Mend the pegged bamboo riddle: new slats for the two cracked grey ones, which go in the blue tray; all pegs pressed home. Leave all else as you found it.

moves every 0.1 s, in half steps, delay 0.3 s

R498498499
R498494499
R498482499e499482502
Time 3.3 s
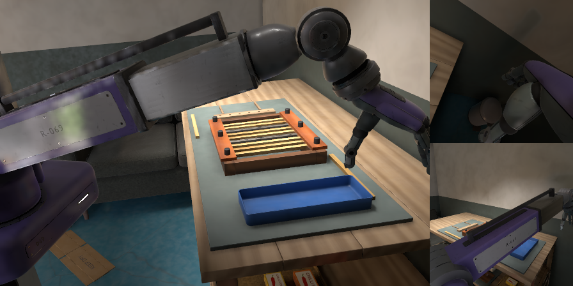C525 R562572369500600500597500476093t515490622i521603619m504605623r487605619l472601598e510529377

R496464499e500466500
R496450499e500452500
R498440499e501444498
R498442499e500444500
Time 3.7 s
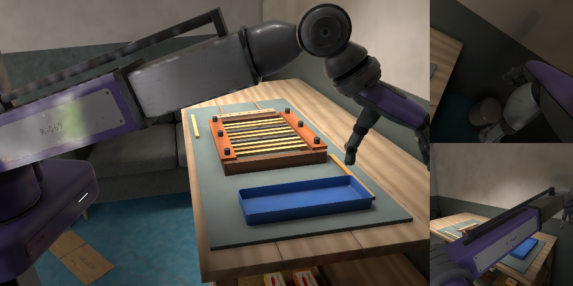C525 R562570370500600500597500476093t515490622i521603619m504605623r487605619l472601598e510528377

R498448499e500450500
R499452497e501454498
R499452497e501454498
R496454499e498456499
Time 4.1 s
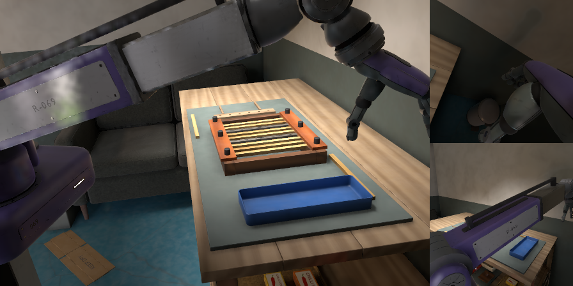C525 R562559370500600500597500476093t515490622i521603619m504605623r487605619l472601598e510517377

R496458499e498460499
R498468499e500468500
hold
hold
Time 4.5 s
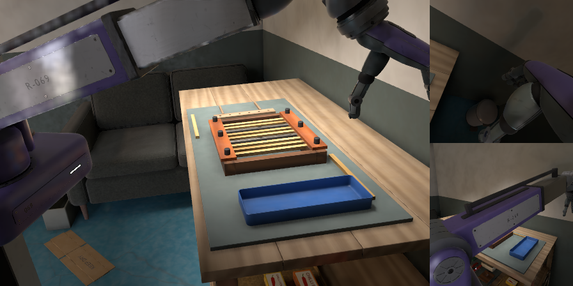C525 R562550370500600500597500476093t515490622i521603619m504605623r487605619l472601598e511508377

hold
hold
hold
B500501500
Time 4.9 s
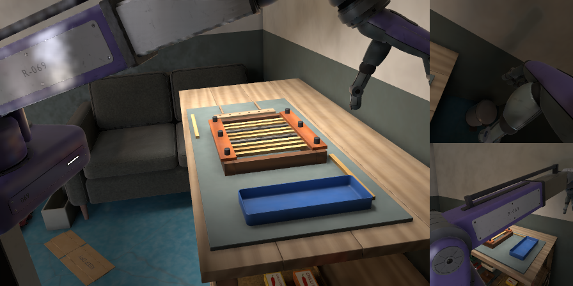C525 R562547370500600500597500476093t515490622i521603619m504605623r487605619l472601598e510504377

B497507502
B493517504
B489528507
B486537509
B483545511
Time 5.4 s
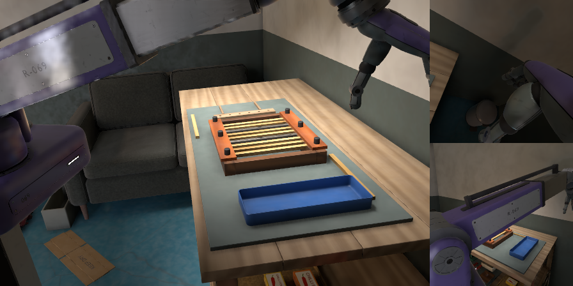C525 R562547371500600500597500476093t515490622i521603619m504605623r487605619l472601598e510504378

B480551513
B479553513
B480552513
B481550513
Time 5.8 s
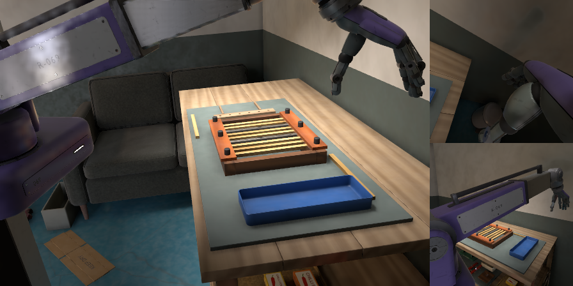C525 R561547392500600500598500479093t515490622i521603619m504605623r487605619l472601598e509504398

B482546512
B485538510
B488530507
B493519504
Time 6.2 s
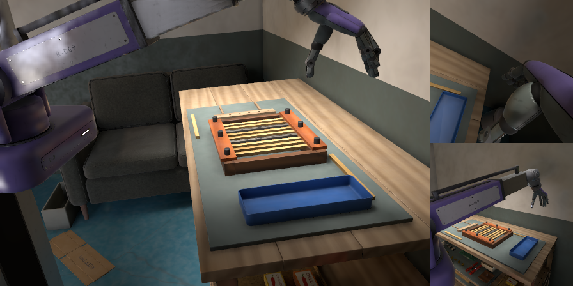C525 R558547424500600500598500483093t515490622i521603619m504605623r487605619l472601598e506504428

hold
hold
hold
hold
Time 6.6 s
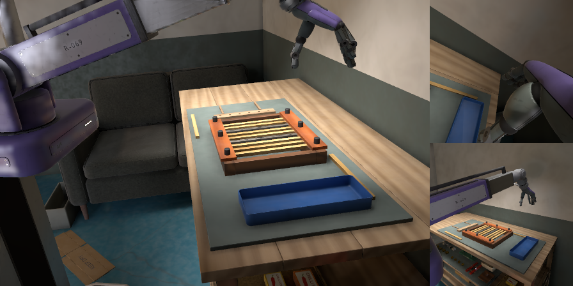C525 R555547443500600500599500485093t515490622i521603619m504605623r487605619l472601598e503504444

hold
hold
hold
Rm500499500
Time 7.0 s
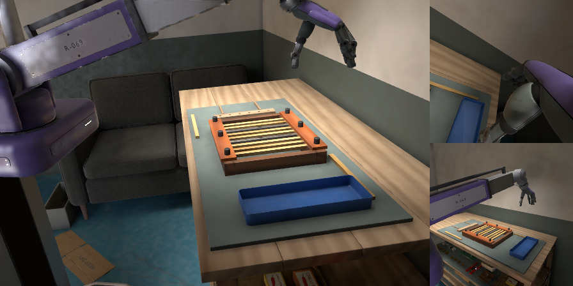C525 R556547443500600500599500485093t515490622i521603619m504605623r487605619l472601598e503504445

Ri498500500m500485501r500493502l500498501
Ri496500500m500461494r500464501l501481507
Ri495500500m501442477r501441485l504457503
Rm502447465r503437465l509439482
Rm502468470r505459461l509450468
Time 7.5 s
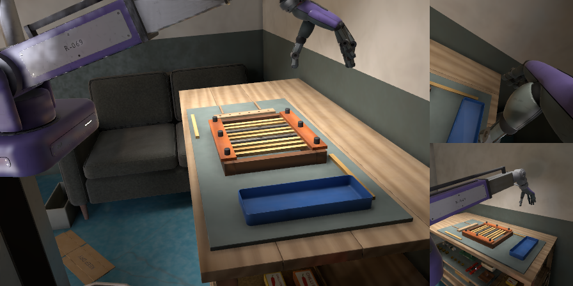C525 R556547442500600500599500485093t515490622i520603619m504598624r487602621l472600599e503504445

Ri499500500r503482470l507472469
Rm501496493r501497490
Rm500499497r500499493l502498494
R498506510t500504500i500497501l501499497
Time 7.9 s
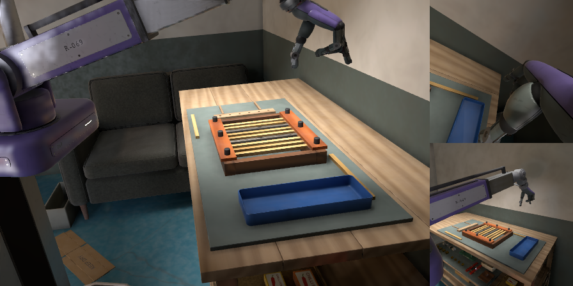C525 R556547442500600500599500485066t515490622i516603619m506538591r491534588l480537582e503504445

R500516526t500507500i500494502
R503532549t500510500i499491503
R507548570t500511500i499490503
R509558586t500512500i499489502
